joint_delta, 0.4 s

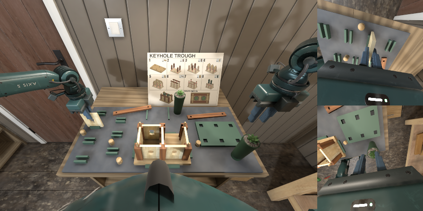R joints 98 74 -92 119 -85 95 -135, 378 -325 230, -1 0 -100, 0 -100 0, 28. L joints 94 53 -112 89 -86 71 -56, 496 320 104, 0 -1 -100, 100 0 0, 8. Torso joints 444. Base. Head 0 45. Camera 111 0 555, 71 0 -71, 0 -100 0

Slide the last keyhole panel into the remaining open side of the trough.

R497501498500497496499500 L556486522558521560567492 T503 B500500500
